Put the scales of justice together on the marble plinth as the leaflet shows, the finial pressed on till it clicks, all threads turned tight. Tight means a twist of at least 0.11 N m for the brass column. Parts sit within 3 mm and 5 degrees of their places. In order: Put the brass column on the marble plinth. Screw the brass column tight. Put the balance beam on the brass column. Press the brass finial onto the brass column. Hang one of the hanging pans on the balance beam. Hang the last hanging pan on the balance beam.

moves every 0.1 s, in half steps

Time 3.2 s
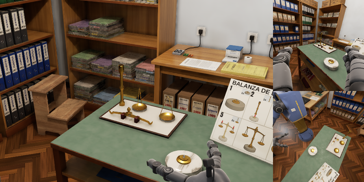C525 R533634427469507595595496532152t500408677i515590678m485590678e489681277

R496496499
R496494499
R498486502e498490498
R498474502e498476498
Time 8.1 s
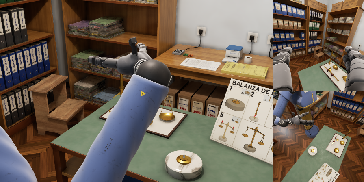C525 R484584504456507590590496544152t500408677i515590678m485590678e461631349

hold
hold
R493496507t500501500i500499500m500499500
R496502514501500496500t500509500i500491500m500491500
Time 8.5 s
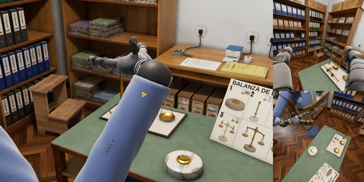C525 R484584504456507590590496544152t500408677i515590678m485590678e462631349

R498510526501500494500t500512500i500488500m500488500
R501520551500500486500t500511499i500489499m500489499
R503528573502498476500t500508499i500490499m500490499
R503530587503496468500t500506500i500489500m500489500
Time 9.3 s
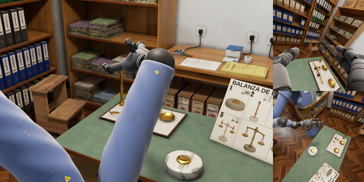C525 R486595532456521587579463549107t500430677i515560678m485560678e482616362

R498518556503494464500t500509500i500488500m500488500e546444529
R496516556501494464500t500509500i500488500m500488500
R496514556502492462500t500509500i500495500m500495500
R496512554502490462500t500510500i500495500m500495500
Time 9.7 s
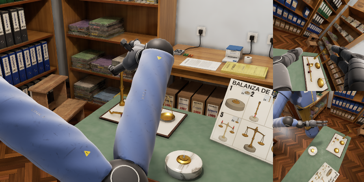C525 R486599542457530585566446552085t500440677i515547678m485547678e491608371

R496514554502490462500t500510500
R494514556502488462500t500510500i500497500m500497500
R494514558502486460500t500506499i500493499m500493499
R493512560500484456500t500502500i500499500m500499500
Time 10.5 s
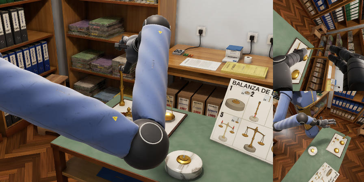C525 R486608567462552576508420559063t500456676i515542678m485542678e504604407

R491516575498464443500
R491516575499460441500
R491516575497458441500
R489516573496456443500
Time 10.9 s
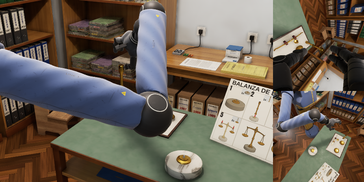C525 R485614585467569565453429552066t500455676i515543678m485543678e508597432

R489514575496454445500
R489514573493450448500
R488514571491448450500
R488514571491446452500e489428616
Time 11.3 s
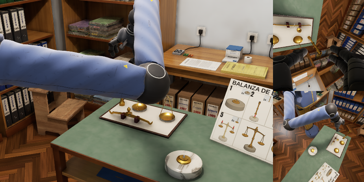C525 R484617598473581553419451533066t500455676i515543678m485543678e507586458

R488514569491446454500e486416607
R490512569490444456500e480404606
R488514569490442460500e472400611
R488514571487440462500e460394617
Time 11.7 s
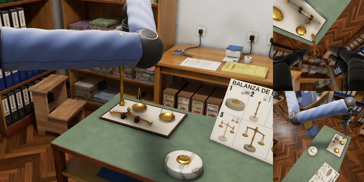C525 R483621613481591537402481496066t500455676i515543678m485543678e503566481

R488516569485438465500e448388622
R488514569485436467500e434382622
R488512569484438471500e415384627
R489514563483442475500e403404621
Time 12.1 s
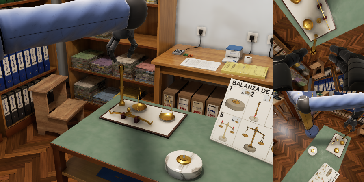C525 R481626629490598518415501447066t500455676i515543678m485543678e490541506

R492514557485446480500e394430618
R492508553486450484500e386450617
R491512549486454486500e376468615
R490508539488464488500
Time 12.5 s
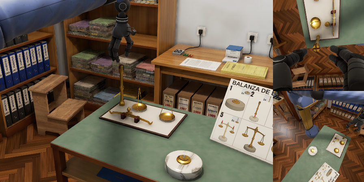C525 R481629639496600505438501422066t500455676i515543678m485543678e467529529

R490504527491474491500
R494504513497486495500
hold
R497500495500500498500
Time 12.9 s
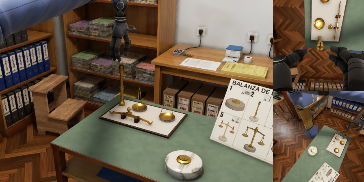C525 R481630645499600500451500413066t500455676i515543678m485543678e457529538

hold
R494498499
hold
Rt500501500i500499500m500499500
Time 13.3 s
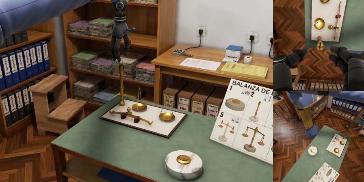C525 R480630645500600500451500413066t500455676i515543678m485543678e457529538

R496506497t500509500i500491500m500491500e486504510
R497518495t500512500i500488500m500488500
R495530493t500512500i500488500m500488500e493516509
R497544493t500504499i500497499m500497499e495526509
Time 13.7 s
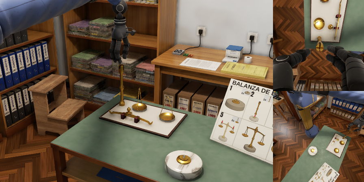C525 R480634644500600500451500413044t500466677i515533678m485533678e457529538

R497548495t500514496i500489498m500489498
R496546497t500504499i500497500m500497500
R496538497t500511497i500491498m500491498
R496528497t500495502i500502501m500502501
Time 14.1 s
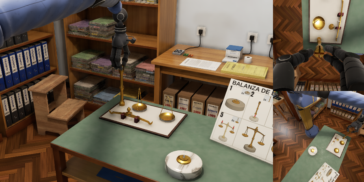C525 R480644644500600500451500413028t500475674i515526677m485526677e458534538

R496516497
R496506497
Ri500502501m500502501
hold
hold
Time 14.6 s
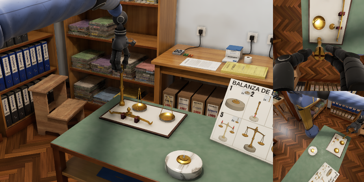C525 R480647644500600500451500413036t500470676i515529678m485529678e459535538

hold
hold
R492496499
R490494499
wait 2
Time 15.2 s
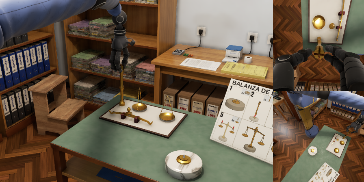C525 R480646644500600500451500413036t500470676i515529678m485529678e459535538

hold
R496500497t500504501i500495500m500495500
hold
R496500497t500505500i500495500m500495500
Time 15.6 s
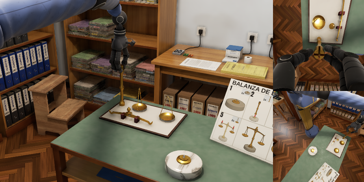C525 R480647644500600500451500413030t500473677i515526678m485526678e459535538

Rt500506500i500495500m500495500
Rt500506500i500495500m500495500
Rt500505500i500495500m500495500
Rt500500499i500500499m500495500
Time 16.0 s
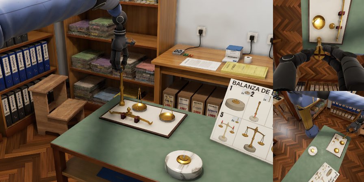C525 R480647644500600500451500413021t500477677i515523679m485520678e459535538

Ri500500499m500495500
Rm500494500
Rt500507498i500495499m500496499
Rt500519494i500486496m500489495
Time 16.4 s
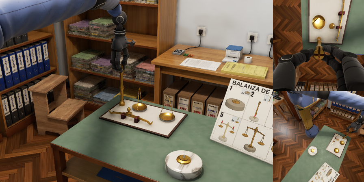C525 R480647644500600500451500413019t500477676i515522678m485516679e459535538

Rt500524490i500482493m500485492
R496496497i500482493
R496490497t500522490i500480493m500485494
R496480497t500523490i500479493m500485494
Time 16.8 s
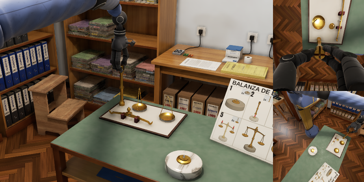C525 R480647644500600500451500413016t500480676i515522678m485514677e459535538

R496464499t500524489i500478492m500484493
R496450497t500527487i500475490m500482492
R494446497t500530486i500473489m500480491
R494454497
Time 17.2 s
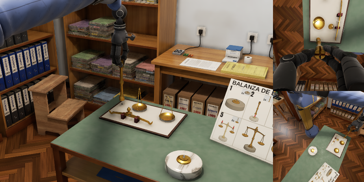C525 R480638644500600500451500413015t500480676i515522678m485514677e459530537

R496474497
hold
hold
R496494499
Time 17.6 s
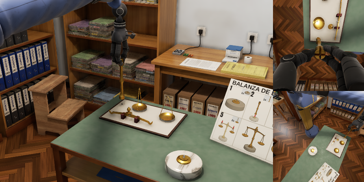C525 R480637644500600500451500413015t500481676i515522678m485514677e459529537

hold
hold
hold
hold
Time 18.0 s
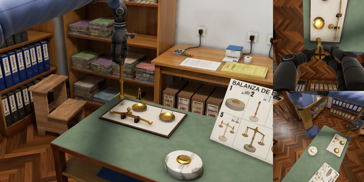C525 R480637644500600500451500413015t500481676i515522678m485514677e458529537

R502486486
R512478471
R528464449e535472467
R539456429498502500500e544452448
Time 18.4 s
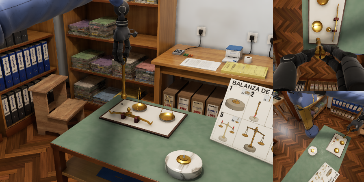C525 R483634639500600500451500413015t500481676i515522679m485514677e464525531

R548452410498504500500t500528486i500472488e557450432
R551452400e564462422
R556456397498502502500e563468418
R556460397498504502500e557470417
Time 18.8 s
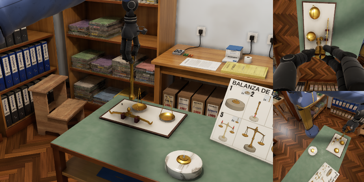C525 R496624616501600500449500414015t500481676i515522678m485514677e479513512

R554466395e555476415
R554470393498502500500e551480415
R554474391498504500500e549488412
R553478388498504502500e545492412
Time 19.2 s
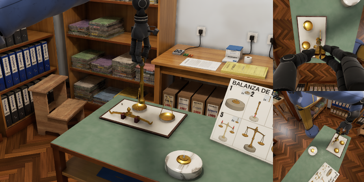C525 R508620593501600499447500415015t500481676i515522678m485514677e492508490

R553484387498504502500e544496409
R553488388e539500413
R551492390496502499500e533500414
R549496388496504499500e531506414
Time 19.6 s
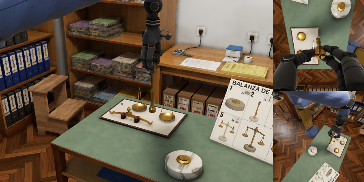C525 R518619572500600498446499416015t500481676i515522678m485514677e501506468

R549498388e528506409
R549502388498504500500e526510409
R549504388498504500500i500471487e521510410
R549504388498504500500e519514412
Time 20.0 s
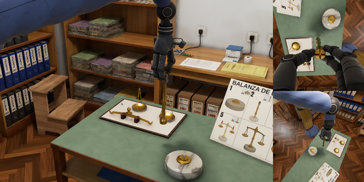C525 R529621548501600498443498418015t500481676i515522678m485514677e506507446

R547508388498504500500e515516411
R547506388498504500500e513518415
R547506388498504500500e509518414
R547508390e506520418
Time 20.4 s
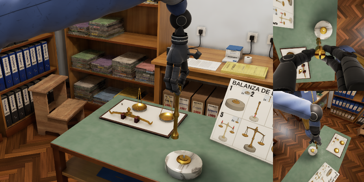C525 R541624521500600497441498420015t500481676i515522678m485514677e509510425

R541510403498502500500
R532512422496502499500
R519518452
R507520481
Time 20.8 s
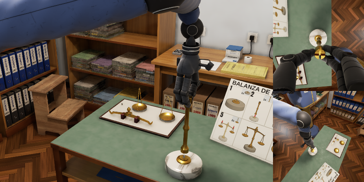C525 R548629507500600496440497420015t500481676i515522678m485514677e509514413

R498510498
hold
R494492499
hold
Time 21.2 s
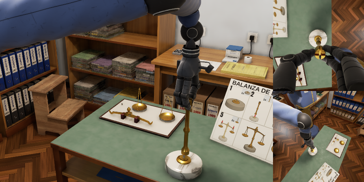C525 R548631507500600495440497420015t500481676i515522678m485514677e509515412

hold
hold
hold
hold
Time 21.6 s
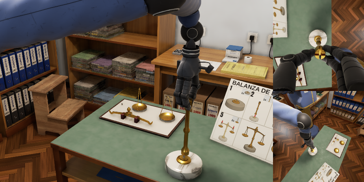C525 R548631507500600496440497420015t500481676i515522678m485514677e509515412

R496492501
R495490503
hold
hold
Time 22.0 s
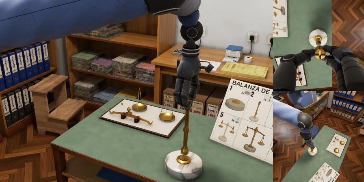C525 R548630507500600496440497420015t500481676i515522678m485514677e509515413

hold
R496496499500502500500
R496502499
R494506499
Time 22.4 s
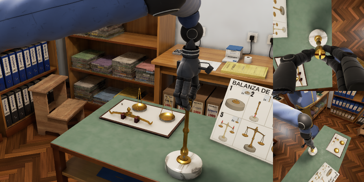C525 R548632507500600496439496421015t500481676i515522678m485514677e510516413

R494506499
R496504499i500470486m500481492
R498504500
R498504500
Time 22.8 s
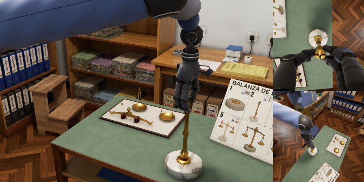C525 R548634507500600496439496421015t500481676i515522678m485514677e510517413

R496504499
R496500499
hold
hold
R498500500500526498500t500514494i500484494m500490496e501504506
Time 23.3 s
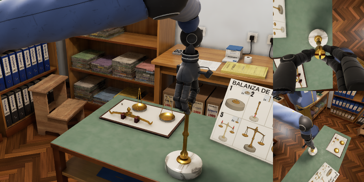C525 R547635507500600496439497421015t500481676i515522678m485514677e510518413

R500500498500554498500t500501500i500499500m500499500
R503500496501578496500t500499500i500501500m500501500
R503500496501592496500e505520497
R503500494501600496500
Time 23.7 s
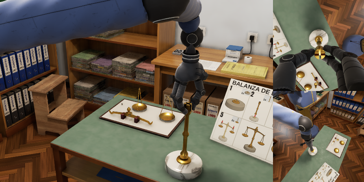C525 R548635507500600496412498453019t500478676i515524679m485516678e511520413

R503500492501600496500
R501500492501602496500e504520499
R499500492501602496500e503514496
R499500490501600496500e503516496
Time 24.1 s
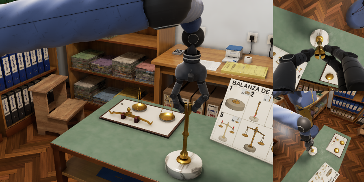C525 R549635506500600496406502533020t500478676i515524679m485517678e511523411

R497500490501600496500m500497499e503518494
R496500489500600498500t500501499e503518494
R495500491500600498500i500498499m500495499e504518501
R493500491500598498500e504518501
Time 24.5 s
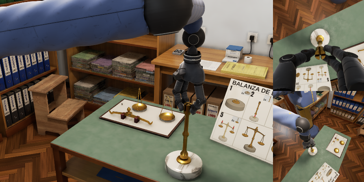C525 R549635505500600497444503583020t500479676i515525679m485518678e511526409

R491500491499598496500m500494499e503516496
R491500491499596496500t500499501m500498500e502516498
R491500493500596498500t500501500i500496499m500497499e502516498
R489500492500596498500t500504498i500494498m500495498e502514498
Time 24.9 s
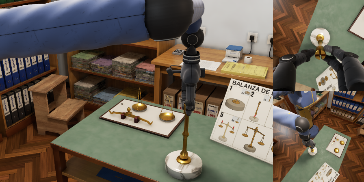C525 R548635505500600496520503598021t500479676i515525678m485518678e512528408

R489500494500596498500t500499501i500494500m500502500e504516503
R488500496500596498500t500498501m500503500e503516505
R488500496500596498500i500492499e503514507
R490502499498592498500e501504506
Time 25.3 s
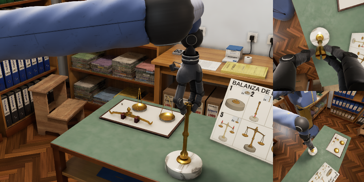C525 R547635504500600497579502562022t500478676i515525679m485521678e512530407

R490502499498580498500i500491498e498482512
R492500499498562498500i500490498e496468514
R492500497500534498500i500490498e497476508
Ri500489498e499494504
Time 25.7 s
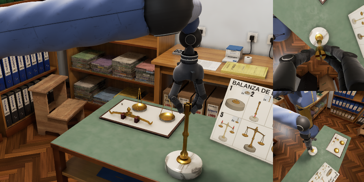C525 R547636505501600496598500522022t500478676i515524679m485522678e511525408

Rm500499500
R493500493498500502500i500489497
Ri500489497
Ri500489497
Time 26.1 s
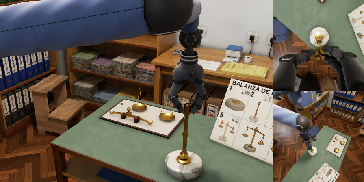C525 R546635505501600496598500521021t500478676i515523679m485521678e511525408

Rt500494500i500495497m500506500
R495500495500498500500t500489500i500500497m500511500
Rt500491500i500501497
R495498495498498502500t500496500i500500498m500505500
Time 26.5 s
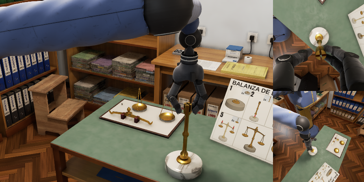C525 R546636505501600497598500522037t500469677i515526677m485530678e511525408

R494498497498490502500i500500499m500501500
R494496497500470500500m500499500
R496496497500446502500i500499500
R498496498498422502500i500499500e499492506
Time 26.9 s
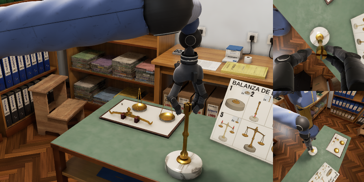C525 R546636504500600496593501536039t500468677i515529677m485531678e511525408

R498498498498408502500
R498496500499404504500e499490508
R498498498499404504500i500499500
R498496500500402502500e499488510
